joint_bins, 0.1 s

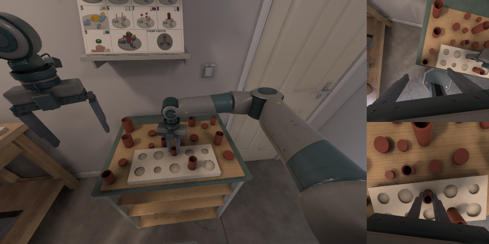R joints 89 17 -95 104 -92 85 -78, 543 -1 75, 0 0 -100, -26 -97 0, 30. L joints 126 57 -99 124 -63 96 -93, 448 285 314, 0 0 -100, 34 -94 0, 128. Torso joints 719. Base. Camera 141 -7 595, 77 -8 -64, -10 -99 0

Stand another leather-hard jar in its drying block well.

127 128 128 128 127 128 128 57 128 128 128 128 128 128 128 255 128 128 128 128
